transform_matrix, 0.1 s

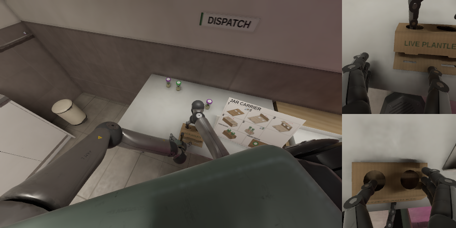R 452 -305 42, -13 -7 -99, -43 -89 12, 100, tips 0 -59 145, 23 58 147, 0 58 147, -23 61 146. L 396 -167 24, 61 -28 -74, -50 -86 -10, 126, tips 0 76 145, 23 -74 147, 0 -74 147, -23 -74 147. Base. Head -16 56. Camera 119 -19 815, 54 -15 -83, -27 -96 0
right matrix: 0.891 -0.434 -0.134 0.452 -0.445 -0.893 -0.065 -0.305 -0.091 0.118 -0.989 0.042; gripper: 0.100; thumb: 0.000 -0.059 0.145; index: 0.023 0.058 0.147; middle: 0.000 0.058 0.147; ring: -0.023 0.061 0.146
left matrix: 0.611 -0.505 0.610 0.396 -0.434 -0.858 -0.276 -0.167 0.662 -0.096 -0.743 0.024; gripper: 0.126; thumb: 0.000 0.076 0.145; index: 0.023 -0.074 0.147; middle: 0.000 -0.074 0.147; ring: -0.023 -0.074 0.147
base: 0.000 0.000 0.000
head: -0.275 0.973

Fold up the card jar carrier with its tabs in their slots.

right matrix: 0.905 -0.396 -0.154 0.445 -0.412 -0.907 -0.092 -0.301 -0.103 0.147 -0.984 0.034; index: 0.023 0.057 0.147; middle: 0.000 0.057 0.147
left matrix: 0.586 -0.496 0.640 0.401 -0.486 -0.848 -0.212 -0.162 0.648 -0.187 -0.739 0.011; gripper: 0.118; thumb: 0.000 0.061 0.150
